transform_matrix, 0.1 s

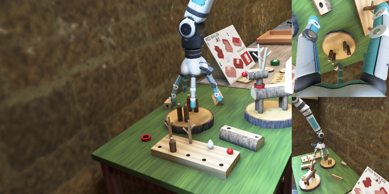R 509 -1 154, 1 0 -100, 100 10 1, 158, tips 0 -89 148, 105 -34 136, 51 70 148, -51 70 148, -105 -34 136. Base. Camera 33 832 544, 61 -70 -36, -78 -61 -13
matrix: -0.097 0.995 0.010 0.509 0.995 0.097 0.005 -0.001 0.004 0.010 -1.000 0.154; gripper: 0.158; thumb: 0.000 -0.089 0.148; index: 0.105 -0.034 0.136; middle: 0.051 0.070 0.148; ring: -0.051 0.070 0.148; little: -0.105 -0.034 0.136
base: 0.000 0.000 0.000

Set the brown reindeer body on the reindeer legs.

thumb: 0.000 -0.091 0.147; index: 0.113 -0.037 0.129; middle: 0.053 0.073 0.147; ring: -0.053 0.073 0.147; little: -0.113 -0.037 0.129
